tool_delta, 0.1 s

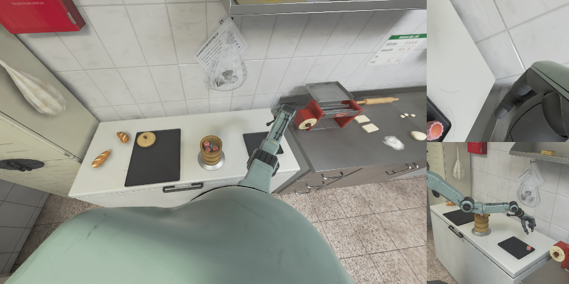R 446 729 665, 46 89 5, -12 0 99, 23, tips 20 27 148, 20 85 150, 8 52 89, -13 48 79. Base. Head 26 56. Camera 912, 0 83 56, 100 0 0

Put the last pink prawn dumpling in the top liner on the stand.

R512501523500500500501t500499500i500500500m500500500r500500500 B500500500
